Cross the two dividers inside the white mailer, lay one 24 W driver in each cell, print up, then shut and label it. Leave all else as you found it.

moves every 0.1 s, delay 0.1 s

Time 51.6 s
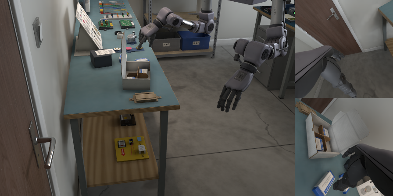C530 R496659680473595512422486439055t515498624i525594626m505543574r489540566l473538559e593640728 L583654509500600500578500562096t515512623i526395624m505394625r484394622l460398603e651624584

R492515513493513489500
R492515514493513489500
R493514513493512490500
R494514512494512490500
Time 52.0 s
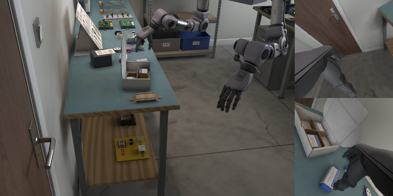C530 R493665685489599505411493455055t515498624i525594626m505543574r489540566l473538559e586639737 L583654509500600500578500562096t515512623i526395624m505394625r484394622l460398603e651624584

R494512511495510492500
R495509507496508494500
R498505504
R500502501499502499500
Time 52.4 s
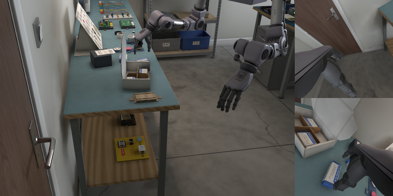C530 R492669689499600500406499466055t515498624i525594626m505543574r489540566l473538559e581638742 L582654509500600500578500562096t515512623i526395624m505394625r484394622l460398603e651624584

hold
R500500500
R500502500
R500510500
R500520500500499499500
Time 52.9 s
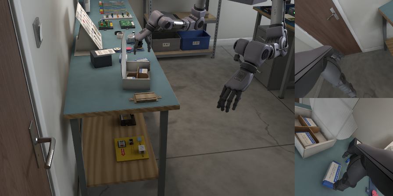C530 R492670689499600500406498467055t515498624i525594626m505543574r489540566l473538559e582638742 L582654509500600500578500562096t515512623i526395624m505394625r484394622l460398603e651624584

R500524500
R500521500
R500517500
R501514500
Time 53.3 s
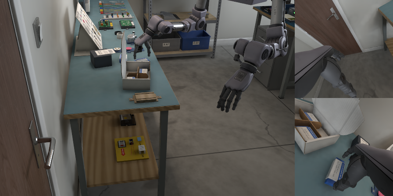C530 R492679689500600500406499466055t515498625i525594626m505543574r489540566l473538559e583638741 L583654509500600500578500562096t515512623i526395624m505394625r484394622l460398603e651624584

R500508500
R500503500
hold
Rt500501500
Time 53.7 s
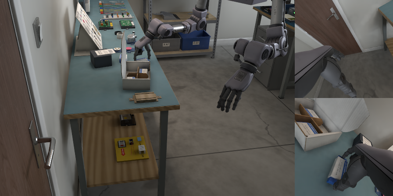C530 R492682689499600499406499466055t515498624i525594626m505543574r489540566l473538559e584638740 L583654509500600500578500562096t515512623i526395624m505394625r484394622l460398603e651624584

Rt500506501i499495501m500500499r500500499l500500499
Rt500512501i499489501m500500497r500500497l500500497
R500500501t500513501i499488501
Rt501511500i500490500m500500497r500500497
R500501501t501505500i500494500m500500497r500500497l500500498
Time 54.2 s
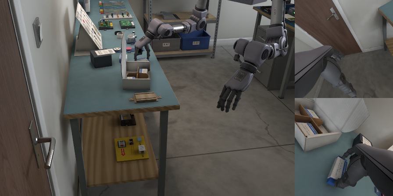C530 R492682689499600499406499466046t514505625i524589627m505543572r489540564l473538557e584638741 L582654509500600500578500562096t515512623i526395624m505394625r484394622l460398603e651624584

Rt501502500i500497500m500500497l500500498
Rt501500500i500499500m500500497r500500497l500500498
Rt500498500i500501500m500500497l500501498
Rt500503500i500497500r500501499l500501499
R500502500t500509500i499491500m500501499r500501499l500501499
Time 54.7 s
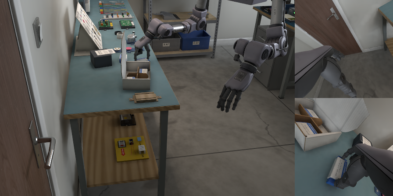C530 R492682689499600499406499466046t515505625i524588627m505543566r488541559l473538554e584638741 L582654509500600500578500562096t515512623i526395624m505394625r484394622l460398603e651624584

Rt501515500i499486500m500501498r500501498l500501499
Rm500501498l500501498
Rm500501497r500501498
Ri499486499r500501498l500501498
R501498500
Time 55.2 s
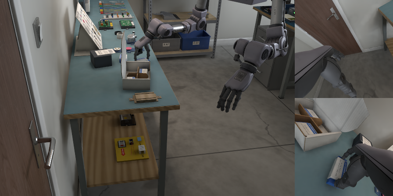C530 R492682689499600499406499466047t514505625i524588627m505545563r488542557l472540551e584638741 L582654509500600500578500562096t515512623i526395624m505394625r484394622l460398603e651624584

R501490499r500501499
R500479494500498501500
R499470485499494502500
R499466475499489503500
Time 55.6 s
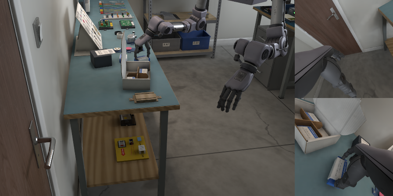C530 R492674686498600499407498463047t514504625i524588626m505545563r488543556l472540551e583638739 L583654509500600500578500562096t515512623i526395624m505394625r484394622l460398603e651624584

R501465467499485503500
R501466463499483503500
R502470462499482502500
R501477462500481501500
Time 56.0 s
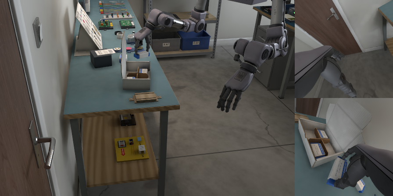C530 R492661672494600497418494443047t514504625i524588626m505545563r488543556l472540551e579640728 L583654509500600500578500562096t515512623i526395624m505394625r484394622l460398603e651624584

R501484461500481500500
R500492459500481499500
R499499458501482497500
R499504457501482496500
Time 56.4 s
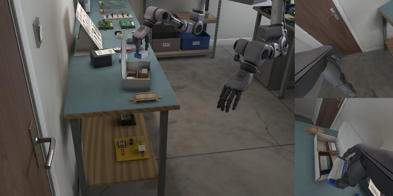C530 R492657655497600497437495423047t514504625i524588626m505545563r488543556l472540551e573638713 L583654509500600500578500562096t515512623i526395624m505394625r484394622l460398603e651624585

R499506456501482496500
R500507454501481497500
R501505454501482498500
R502503453501482499500
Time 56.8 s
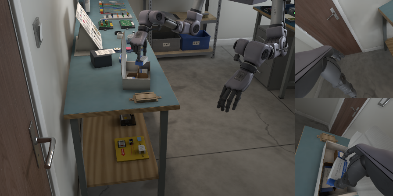C530 R491660637502600499459500409047t514504625i524588626m505545563r488543556l472540551e566634697 L583654509500600500578500562096t515512623i526395624m505394625r484394622l460398603e651624585

R503501453500481500500
R504502459500483501500
R504506465499486502500
R503513477499490502500
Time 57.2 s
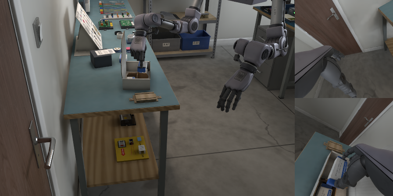C530 R493661619501600500482500402047t514504625i524588626m505545563r488543556l472540551e561627685 L582654509500600500578500562096t515512623i526395624m505394625r484394622l460398603e651624585

R502520489
R500518498
R500510501
hold
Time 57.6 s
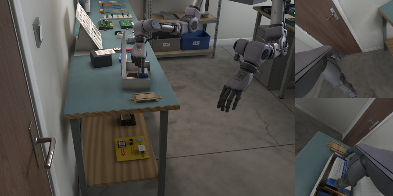C530 R493668617500600499486499401047t514504625i524588626m505545563r488543556l472540551e561626684 L583654509500600500578500562096t515512623i526395624m505394625r484394622l460398603e651624585

hold
R500508499500500498500
R501516498499501495500
R501521498
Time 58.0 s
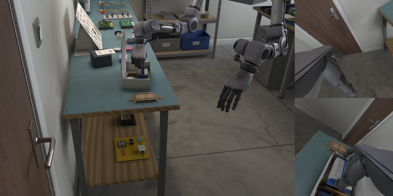C530 R493671616503600499486499401047t514504625i524588626m505545563r488543556l472540551e560626684 L583654509500600500578500562096t515512623i526395624m505394625r484394622l460398603e651624584

R500522499500500498500
R500520499
R500515500500500500500
R500511500
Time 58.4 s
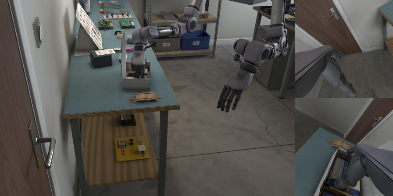C530 R493679616505600498486499401047t514504625i524588626m505545563r488543556l472540551e559626684 L583654509500600500578500562096t515512623i526395624m505394625r484394622l460398603e651624584

R500509500
hold
hold
R500501500
hold
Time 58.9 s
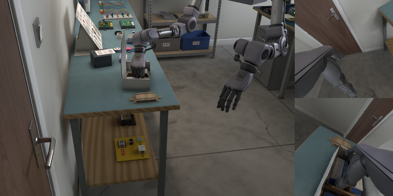C530 R493681616505600499486499401047t514504625i524588626m505545563r488543556l472540551e559626684 L583654509500600500578500562096t515512623i526395624m505394625r484394622l460398603e651624584

hold
Rt501510500i499491500m500499502r500499502l500499502
R500499500t501502500i500498500m500500506r500497506l500499504
R500492500t501497499i501504499m500497509r500499507l501498508
R500482500t501496499i501505499m500499508r500499506
R500473500m500500505r500499505
R499468502i500504500m500501503l500500502
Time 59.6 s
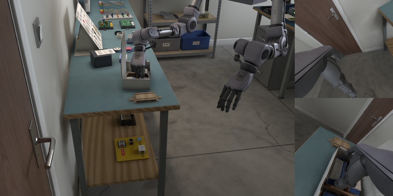C530 R493676616505600498486499401050t515502624i524590626m505543572r489541563l473538558e559626684 L583654509500600500578500562096t515512623i526395624m505394625r484394622l460398603e651624584

R496471516499500503500t500499500
R492476534498500506500
R491487548498500509500i500499500
R492492554498499511500
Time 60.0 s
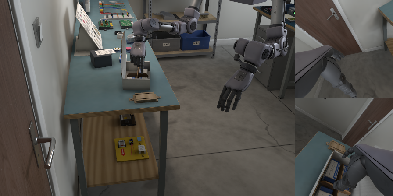C530 R491665625499600496486496401053t515500624i525593626m505544574r489540566l473538560e561631693 L583654509500600500578500562096t515512623i526395624m505394625r484394622l460398603e651624584

R494496555498499512500
R496498555499499512500
R497499557499500513500
R498500557499500513500
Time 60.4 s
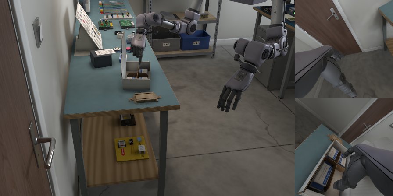C530 R489663647481598494488492401053t515500624i525592626m505544574r489540566l473538560e566637716 L583654509500600500578500562096t515512623i526395624m505394625r484394622l460398603e651624584

R496502556499500513500
R491505554500500513500
R485507552501500512500
R479508550501500510500
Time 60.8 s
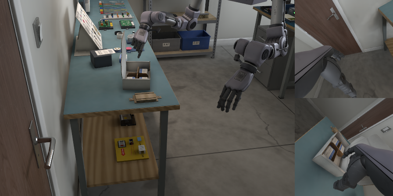C530 R486664670463593494489489401053t515500624i525592626m505544574r489540566l473538560e568634745 L583654509500600500578500562096t515512623i526395624m505394625r484394622l460398603e651624584

R473508547502500509500
R469507545503500508500
R466506541503500507500
R465506537503501506500
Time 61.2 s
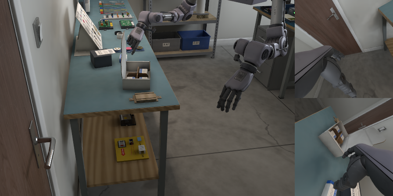C530 R475667689452588497491492401053t515500624i525592626m505544574r489540566l473538560e561623764 L583654509500600500578500562096t515512623i526395624m505394625r484394622l460398603e651624584

R468506530502501505500
R474505523501501504500
R485504513
hold
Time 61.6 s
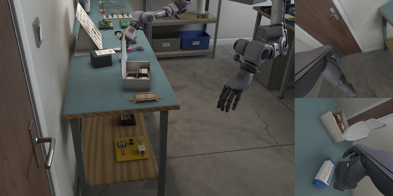C530 R462669701447585499490493401053t515500624i525592626m505544574r489540566l473538560e556618769 L582654509500600500578500562096t515512623i526395624m505394625r484394622l460398603e651624584

hold
hold
hold
hold
R501510499t500499500i500502500
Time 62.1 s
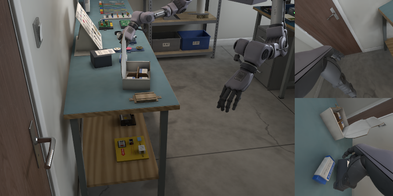C530 R462669702447585500490493401053t515500624i525592626m505544574r489540566l473538560e556618769 L583654509500600500578500562096t515512623i526395624m505394625r484394622l460398603e651624584

R501520499500501500500
R501524499i500501500
R501521500
R500517500
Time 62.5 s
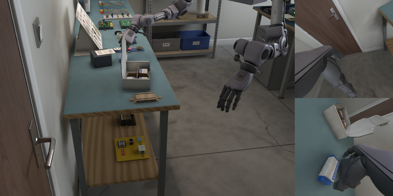C530 R462676701447585500489493401055t515499624i525594626m505544574r489540566l473538560e558622764 L583654509500600500578500562096t515512623i526395624m505394625r484394622l460398603e651624584

R500514500
R500509500
hold
R500500500
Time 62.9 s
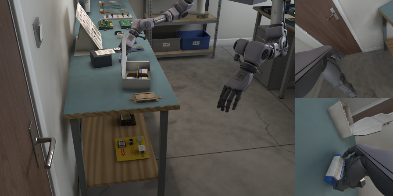C530 R462681701447585500489493401055t515499624i525594626m505544574r489540566l473538560e559624762 L583654509500600500578500562096t515512623i526395624m505394625r484394622l460398603e651624584

hold
Rt500503500i500498500
R500501500t500507500i499495500
R500502500t500510500i499492500
Rt500507500i499490500
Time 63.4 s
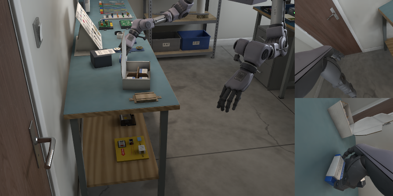C530 R462681701447585500489493401047t514504624i524590626m505544574r489540566l473538560e559624762 L582654509500600500578500562096t515512623i526395624m505394625r484394622l460398603e651624584

Rt501506500i500495500
Rm500500499
R500500501t501513500i499489500m500500497r500501498l500500498
R500493500t502519500i499482500r500500497
R502484498t502520499i499481499m500500497l500500497
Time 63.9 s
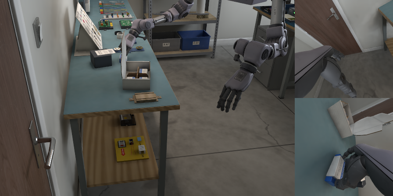C530 R463681701447585500489493401046t514505624i524589626m505544572r489540564l473538558e559624762 L583654509500600500578500562096t515512623i526395624m505394625r484394622l460398603e651624584

R508478490501499500500m500500497r500500497
R517476481501499499500m500500497r500500497l500500498
R526476471501499499500m500500497l500500498
R530477466501499500500m500500497r500500497l500500498
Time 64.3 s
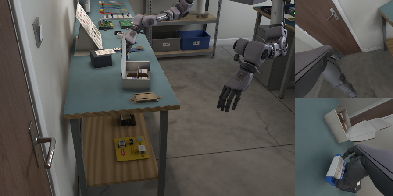C530 R469671694448585501490495401046t514505624i524589626m505544569r489540561l473538556e561625762 L583654509500600500578500562096t515512623i526395624m505394625r484394622l460398603e651624584

R532477464501499501500
R532476463m500500497r500501497l500501498
R528476461500500502500
R521477457m500500497r500501498l500501498
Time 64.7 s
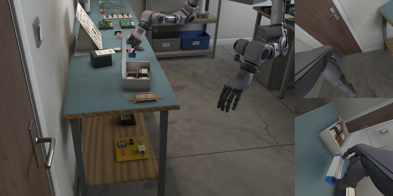C530 R481662679446584501491496400046t514505624i524589626m505544565r488541557l473539553e571634749 L583654509500600500578500562096t515512623i526395624m505394625r484394622l460398603e651624584

R510483452499501501500
R500490448498501500500
R492498446498501499500m500501499r500502499l500501498
R489503449499501499500
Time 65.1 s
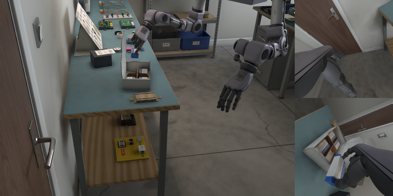C530 R482658659446584500490494401046t514505624i524589626m505544563r488542556l472539552e575639721 L583654509500600500578500562096t515512623i526395624m505394625r484394622l460398603e651624585

R489510457500501499500
R492516466
R495522482
R499523494
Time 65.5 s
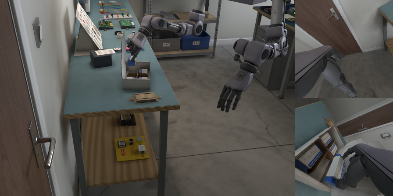C530 R478663644447585501489494401047t514506624i524589626m505545563r488543556l472540551e573637706 L583654509500600500578500562096t515512623i526395624m505394625r484394622l460398603e651624585

R500516501
hold
hold
hold
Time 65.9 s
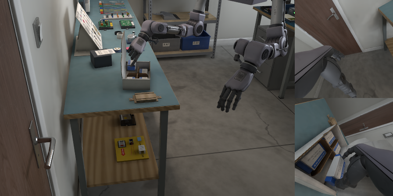C530 R478667644447585501489494401047t514505624i524589626m505545563r488543556l472540551e574638706 L583654509500600500578500562096t515512623i526395624m505394625r484394622l460398603e651624584

R500508500499501498500
R500516499499502496500
R500522499
R500521499
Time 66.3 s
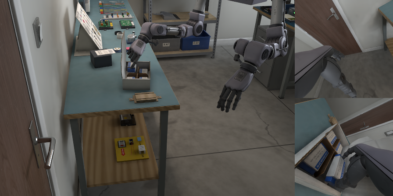C530 R478673644450586501487493401047t514506624i524589626m505545563r488543556l472540551e573638706 L583654509500600500578500562096t515512623i526395624m505394625r484394622l460398603e651624584

R501519500
R501514500
R500511500
R500509501
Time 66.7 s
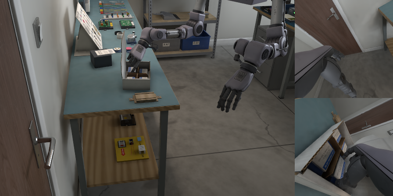C530 R478680644450586501487493401047t513506624i524589626m505545563r488543556l472540551e573638707 L583654509500600500578500562096t515512623i526395624m505394625r484394622l460398603e651624584

R500505501
hold
hold
hold
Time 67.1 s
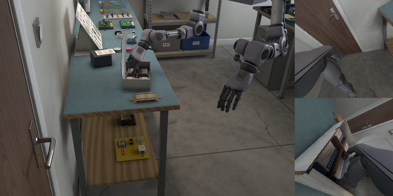C530 R478681644450586501487493401047t513506624i524589626m505545563r488543556l472540551e574638707 L583654509500600500578500562096t515512623i526395624m505394625r484394622l460398603e651624584

Lm500501500
Lm500515500r501508501l500501501
Lm500547485r503538496l504520506
Li500501500m500555465r505563470l511551498
Lm500543453r504554450l512562470
Lm500518464r502528453l508541452
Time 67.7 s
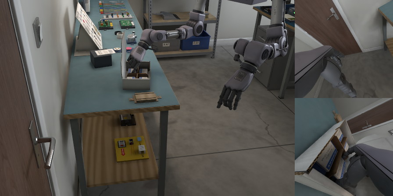C530 R478681644450586501487493401047t513506624i524589626m505545563r488543556l472540551e574638707 L583654509500600500578500562076t515512623i526396625m505446602r488447606l468435607e651624584

Lr500505472l502515462
Lm500501494r500500491
Lr500499496l500500495
Rt502517499i498482499m500500501r500499501l500500501 Lt500497501i499508501l500499496
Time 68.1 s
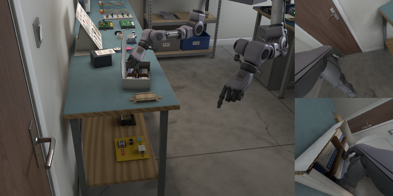C530 R478681644450586501487493401047t513506624i524589626m505545563r488543556l472540551e574638707 L583654509500600500578500562072t515512623i526396624m505456575r489460568l473463563e651624584

Rt502509500i499490500m500499505r500498504l500499504 Lt500493501i499511501l500499497
Rt502500500i500498500m500499509r500497509l501498507 Lt500490501i499513501
Rt502496500i500501500m500501508r500499507l500499506 Lt500489500i499511500
Ri500502500m500500506r500499506l500499505 Lt500490500i499511500
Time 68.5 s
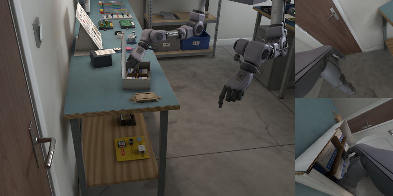C530 R478681644450586501487493401046t514505624i524590626m505544569r489540562l473538556e574638707 L583654509500600500578500562057t515504624i525408626m505456574r489460567l473462559e651624584

Rt501495500m500500504 Lt500490500i500505500
Rt501495500i500501500 Li500505500
Rr500500501 Lt500494500i500504500
Rt502495500 Lt500495500
